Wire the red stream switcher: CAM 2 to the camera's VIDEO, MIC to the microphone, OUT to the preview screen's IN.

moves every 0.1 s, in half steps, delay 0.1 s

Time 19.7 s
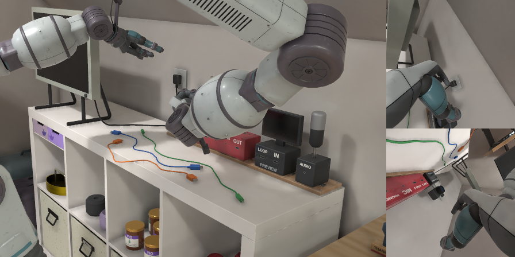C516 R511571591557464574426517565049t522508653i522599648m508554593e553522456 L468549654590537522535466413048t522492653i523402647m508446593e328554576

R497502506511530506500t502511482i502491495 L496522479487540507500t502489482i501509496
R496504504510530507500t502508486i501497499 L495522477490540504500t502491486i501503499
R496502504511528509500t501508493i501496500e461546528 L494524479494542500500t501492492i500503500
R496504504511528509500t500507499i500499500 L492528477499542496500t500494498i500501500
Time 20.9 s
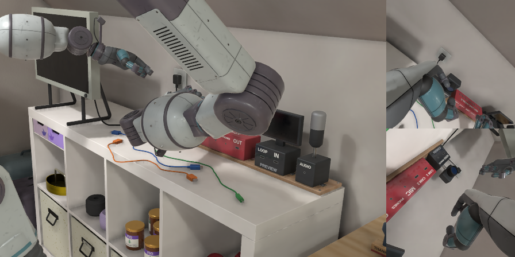C516 R512573592592467520475490596018t524530633i526583635m508554592e528549471 L464565638579541454462473411020t524471634i525415635m508446593e308525590

R499504501512526513500m500500503 L488534487530526488500t500499500i500499500
R499504501514524515500 L491530487531524490500m500500501
R499506501512524516500 L491528487533522491500
R500504503512524516500 L489530488533522491500
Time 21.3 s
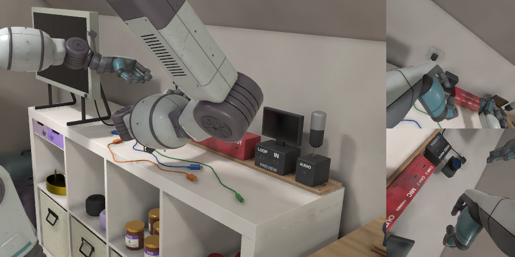C516 R512574591597476498497479598018t524532633i526585635m508554593e519555477 L461572635573546448443497418017t524468633i526416635m508446592e309535583

R500504500512522516500e451526515 L489528488536522491500
R499506499514520517500e446532507 L490528490536520491500
R500508494513520520500 L490526490536518494500
R500506494513518520500 L489524491536518494500
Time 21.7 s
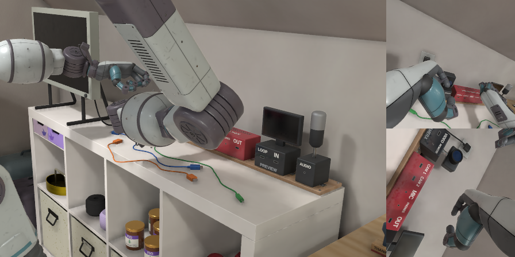C516 R512576591597488481515471595018t524531633i526585635m508554593e509561480 L458578633568554450432520429017t524468633i526415635m508446593e313546575

R500506494512518522500 L489524494537518496500
R499508493512516522500e456524500 L489526491535518497500
R497508491512514524500e447532490 L490524493537516498500
R498508489512512524500e455526487 L489524491537516498500
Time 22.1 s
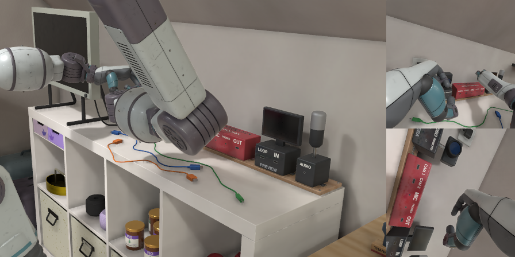C516 R512578589595505468532466589018t524531633i526585635m508554593e501565482 L456584631564564457425538445017t524468633i526415635m508446593e315552570

R499508487512512524500e471516492 L489522494537516498500
R500510486510510526500 L490522493535516500500
R499514484509510527500 L490524493537516501500
R498512483510508529500 L489522494538516503500
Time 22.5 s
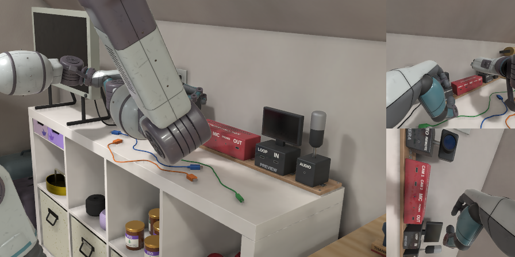C516 R511581586590523462544466583018t524531633i526585635m508554593e493569479 L453588630561572467421549463017t524468633i526415635m508446593e317555567

R496512479509508530500 L489522494538516503500
R497514476506506530500 L489522494537516504500
R497516476505506528500 L489522494537514504500
R498518474505506528500 L487522495535514505500
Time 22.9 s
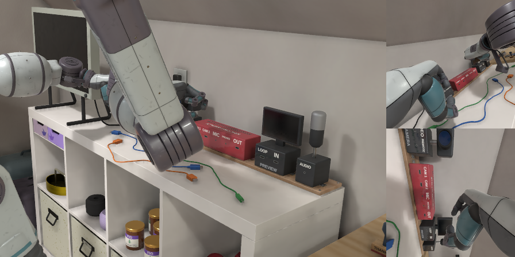C516 R510585582579545459556473578018t524531633i526585635m508554593e490572476 L451594630556581483417555489017t524468633i526415635m508446593e317556565

R498520472505506528500e491512473 L487522495537514507500
R497520467503504530500e494512470 L489522497537516507500
R494524464503506530500 L487522495536516510500
R494528462503506530500 L487522495536514510500
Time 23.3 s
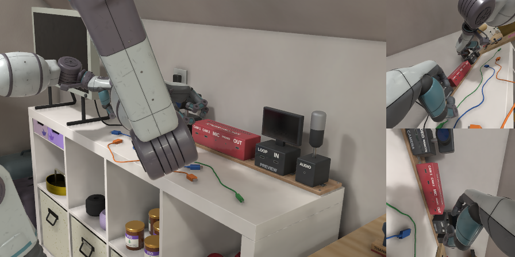C516 R509590576567562458564483575018t524531633i526585635m508554593e488575470 L448599629552586500415551512017t524468633i526415635m508446593e315556564

R494534456503508530500 L486522497536514510500
R495536453502510528500 L489522497534512510500e484484507
R496524466 L493514498521508508500e487486509
R499508487500504506500
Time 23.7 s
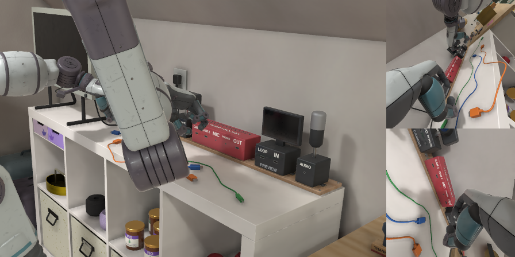C516 R507597567550575456570495571018t524531633i526585635m508554593e484578462 L445604629546587517414540532017t524468633i526415635m508446593e312553564

hold
L501498501500500500500
hold
L499500499
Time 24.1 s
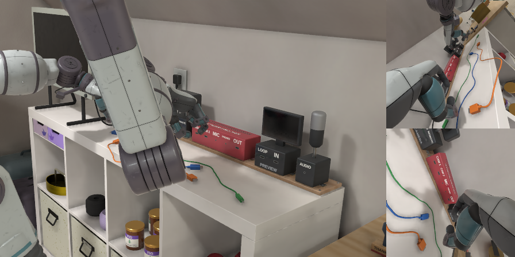C516 R507598565547576455571497570018t524531633i526585635m508554593e483579461 L445604630545587519414537535017t524468633i526415635m508446593e311552565

L499500499
hold
hold
R495520474503506509500 L493510498514506506500
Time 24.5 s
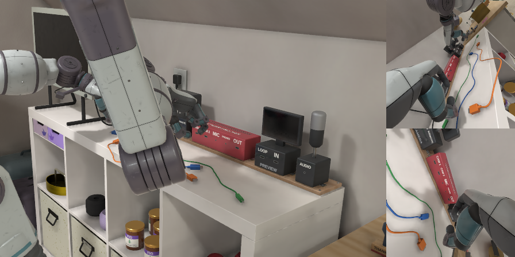C516 R507598565547576455571497570018t524531633i526585635m508554593e483579461 L445604629545587519414537535017t524468633i526415635m508446593e311552565

R492540447507514516500 L489520497527510511500
R490554430509522516500 L486524497535514514500
R491548435514524509500e469514441 L486522497535514514500
R491542446513522505500e475510447 L487518498532512514500
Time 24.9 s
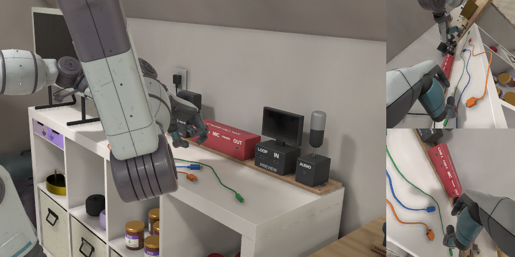C516 R505605557537581455577501564018t524531633i526585635m508554593e479581453 L443608629541586530414526545017t524468633i526415635m508446593e309551565

R494532459511518500500 L489518500526508514500
R495524472510514499500 L492516500519506512500
R496516479507512499500 L494510500512504508500
R498508489 L497504500507504504500
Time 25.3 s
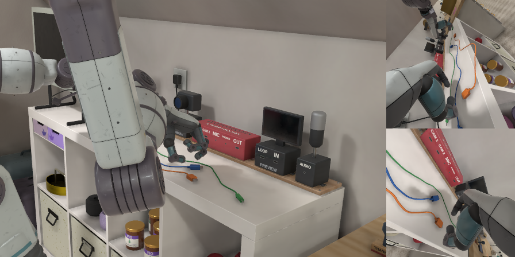C516 R503612548530585457584497554018t524531633i526585635m508554593e474583443 L441611630536583542416509553017t524468633i526415635m508446593e306548566

hold
hold
hold
hold
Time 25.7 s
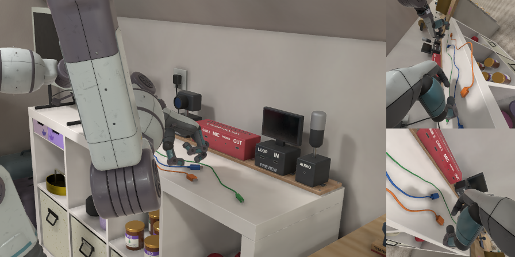C516 R503613546528586458586496550018t524531633i526585635m508554593e473583442 L440611630535582545417505555017t524468633i526415635m508446593e306548567

hold
L501500501
hold
hold
hold
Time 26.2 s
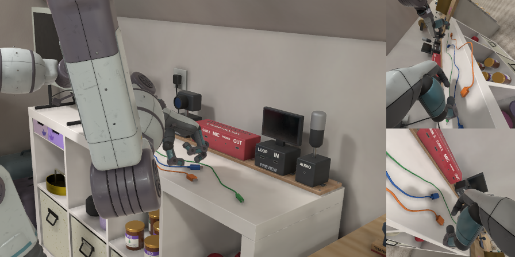C516 R503613546528586458586496550018t524531633i526585635m508554593e473583442 L440612630535582545417505555017t524468633i526415635m508446593e306548567

R503512506 L499514496500498500500
R507526510 L497530491
R507536510 L498544489500498500500
R505538509 L499544493
R501534504 L499540496500498500500
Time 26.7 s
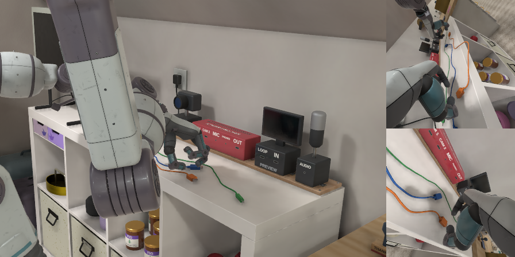C516 R504618548528586458586496550018t524531633i526585635m508554593e472584443 L440617629534582546416505555017t524468633i526415635m508446593e307550565

R499528501 L499532499
R499518501 L499522499
R500516500 L499516499
R500512500 L500512500
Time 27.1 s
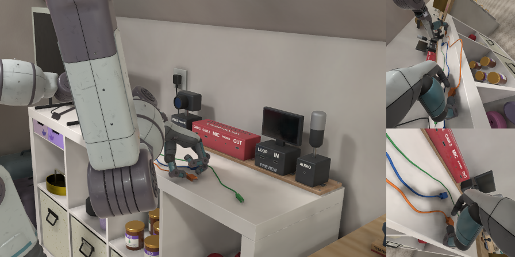C516 R504623548528586458586496550018t524531633i526585635m508554593e471584443 L439623628534582546416505554017t524468633i526415635m508446593e309552563

R500508500 L501510499
R500506500
Lt501501502
hold
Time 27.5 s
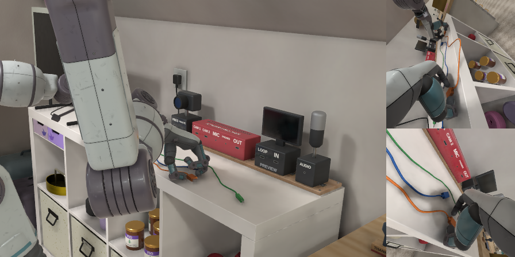C516 R504625548528586458586496550018t524532633i526585635m508554593e471584443 L439624628534582546416504554017t523468632i525415635m508446593e309552563

hold
Rt501499501 L501506501t502502502i500499501
R500502500t501501501i500499500 L501504501t502500501i500501501
Rt500504501i500496501 Lt501496501i500504501
hold
Ri501495500 Li501505500
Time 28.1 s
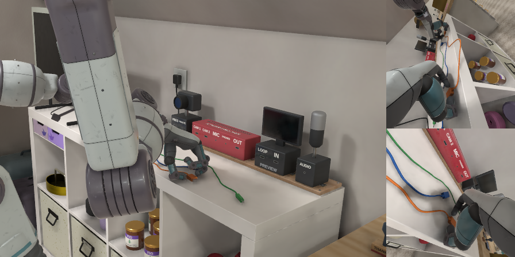C516 R504625548528586458586496550016t523533633i525584635m508554593e471584443 L439624628534582546416504554016t523467633i525416635m508446593e309552563

Rt501502500i501495500 Lt501497500i501505500
Ri501495500 Li501505500
Rt501502500i501495500 Li501505500
Rt500502500i500495500 Lt500498500i500505500
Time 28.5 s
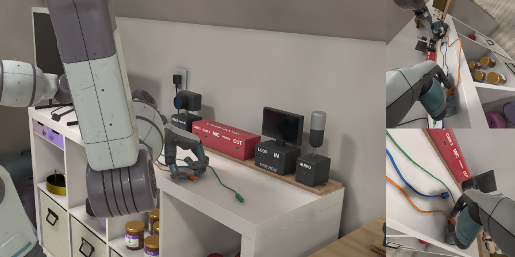C516 R504625548528586458586496550010t524536633i526579635m508554593e471584443 L440624628534582546416505554010t524463633i526421635m508446593e309552563

Rt500503500i500495500 Lt500498500i500505500
Ri500496500 Lt500497500i500505500
Rt500500499i500498499m500500499 Lt501501500i500501500
Rt501506497i501493497m500500497 Lt501496498i501505498m500500498
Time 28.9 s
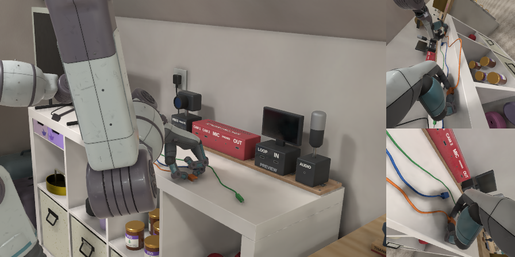C516 R504624548528586459586496550006t524538633i526576635m508554593e471584443 L440624628534582546416505554006t524461633i526424635m508446593e309552563

Rt502512494i502488494m500499496 Lt502490495i502510495m500501496
Rt502514494i502487494m500500496 Lt502485494i503514493
Rt502515494i503486493m500500496 Lt502487494m500500496
Rm500500496 Lt502486494i503515493m500500496
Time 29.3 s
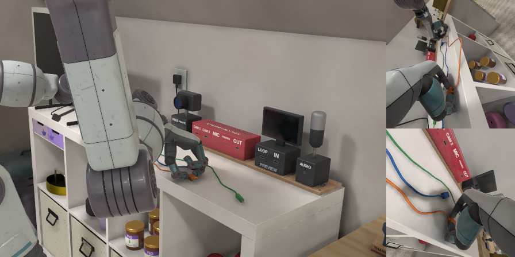C516 R504625548528586458586496550005t524539632i527574634m508554589e471584443 L440624628534582546416505554004t524460632i527425634m508446590e309552563

Ri503485493m500500496 Lm500500496
Rm500500496 Lm500500496
Lm500500496
Rm500500496 L499504499
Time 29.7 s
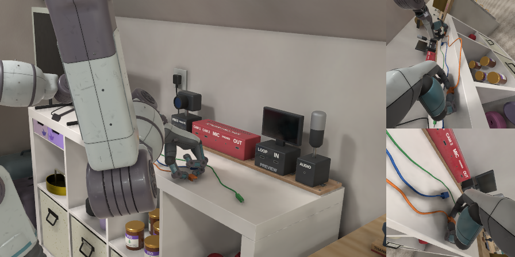C516 R504624548528586458586496550004t524540632i527574635m508554584e471584443 L440624628534582546416505554004t524460632i528425635m508446585e309552563

R500498500e510500499 L499500499m500500496
R500490500 L500496500
R504478504t502513495i502487494m500501498 L501490501
R507466510500498500500t501509497i501491496m500501498 L503484503t501488495i501513494m500498498
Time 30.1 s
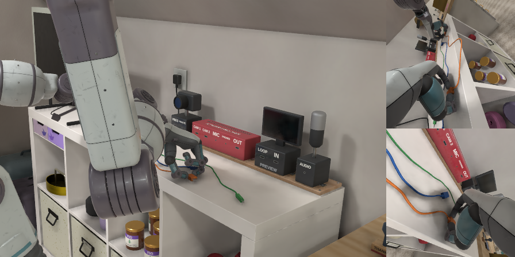C516 R504624548528586458586496550004t524540633i527574635m509554581e472584443 L439624628534582546416505554004t524460632i528425635m508446580e308552563

R508458517500492500500t501506498i500493497 L504482504t501492497i500509496
R509454524500482500500m500501499 L508480506t501495498i500507497
R509454533500472500500 L512474508
R507458534500466500500 L517470509500502500500
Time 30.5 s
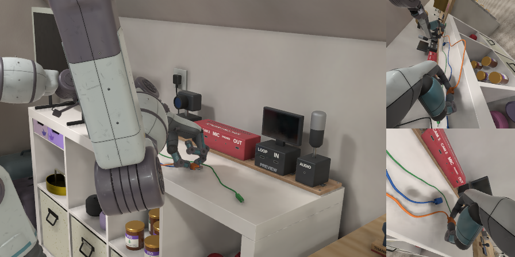C516 R506616552531586460583496555005t524539633i527574635m509555579e475583445 L441620629534582546416505554005t524460633i527425635m508444578e309551564

R506464536500462500500t501508497i501492496 L519468509500504500500
R504470537500462500500t502509496i502490495e550486495 L522468509500504500500
R504478537500462500500t501511495i502489494 L522472509500504500500
R503478538501460501500t502512494i503487493 L527474511500506500500
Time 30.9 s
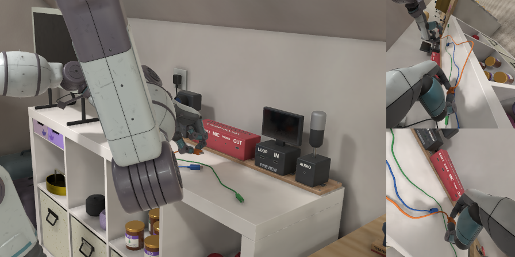C516 R507608560541586469566496575005t524539633i527574635m509556578e483581444 L444613631535582545417504555005t525460633i527425635m508444578e311550568

R503484535500460503500t502514494i503486493 L527478511500506500500
R504484537501460501500t502515493i503485492 L529476511500506500500
R503486535501462501500 L531478510500508500500
R503486535501462501500 L531480510500508500500
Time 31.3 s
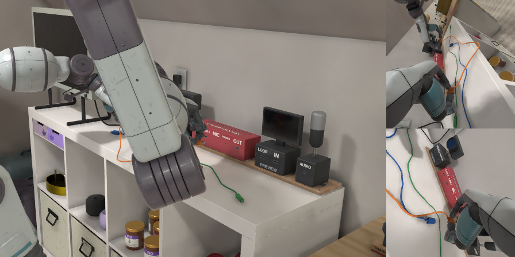C516 R509604568547586481543496590005t524540633i528574635m509556578e493578444 L450608633537582544419504559005t525460633i527425635m508444578e315550572

R503490535500460503500 L532482511500508500500
R504492537500460503500e558472495 L532484511497508500500
R506492536501460501500 L534486512499508499500
R506492536501460501500 L535488511500508500500
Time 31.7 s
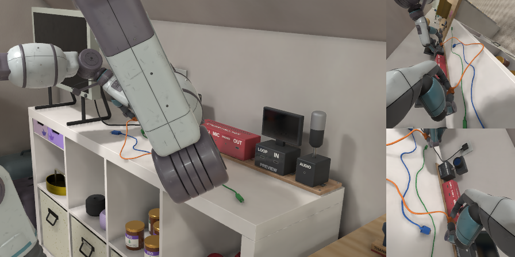C516 R509601576551586494517497598005t524540633i528574635m509556578e503573443 L457604635539582542423505563005t525460633i527425635m508444578e321550576

R504496534500460503500 L535490511500508500500
R507494534501462504500 L534488512500508500500
R507496534501460504500 L535490514500508500500
R507498534500460503500 L536492513500510500500
